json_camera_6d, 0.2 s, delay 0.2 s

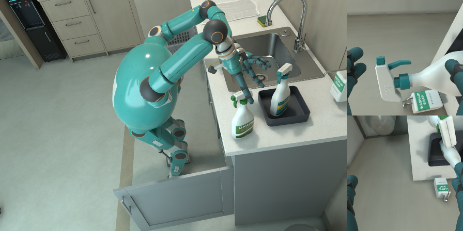R 250 -105 916, 55 59 59, 2 -72 70, 126, tips 0 -75 146, 12 74 147, -12 74 147. L 393 -173 1166, 53 69 -50, 14 51 85, 110, tips 0 64 146, 12 -64 147, -12 -62 146. Camera 1933, -17 -67 -73
{"right": {"position": [0.250, -0.105, 0.916], "rotation": [-0.836, 0.368, 0.406, 0.025, -0.715, 0.698], "gripper": 0.126, "thumb": [0.000, -0.075, 0.146], "index": [0.012, 0.074, 0.147], "middle": [-0.012, 0.074, 0.147]}, "left": {"position": [0.393, -0.173, 1.166], "rotation": [-0.840, 0.513, -0.176, 0.136, 0.512, 0.848], "gripper": 0.110, "thumb": [0.000, 0.064, 0.146], "index": [0.012, -0.064, 0.147], "middle": [-0.012, -0.062, 0.146]}}

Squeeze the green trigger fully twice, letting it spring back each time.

{"right": {"position": [0.250, -0.105, 0.916], "rotation": [-0.836, 0.368, 0.407, 0.025, -0.715, 0.698], "gripper": 0.126, "thumb": [0.000, -0.075, 0.146], "index": [0.012, 0.074, 0.147], "middle": [-0.012, 0.074, 0.147]}, "left": {"position": [0.368, -0.161, 1.153], "rotation": [-0.757, 0.352, -0.551, -0.216, 0.662, 0.718], "gripper": 0.110, "thumb": [0.000, 0.065, 0.145], "index": [0.012, -0.064, 0.147], "middle": [-0.012, -0.063, 0.146]}}
